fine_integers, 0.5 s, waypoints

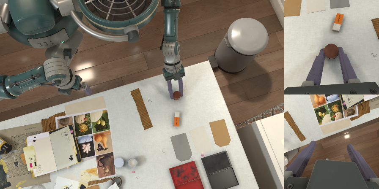R 295 30 1008, -1 3 -100, -46 -89 -3, 80. L 367 401 789, 61 -2 -79, -3 -100 0, 32. Camera 624 171 1990, -24 7 -97, 30 96 0
29468,2986,100753,-30222,7349,307,8000,36664,40144,78907,29637,-513,10174,3159

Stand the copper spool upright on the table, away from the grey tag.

29473,2983,100752,-30221,7351,308,8000,36742,40103,78234,29634,-512,10176,2554
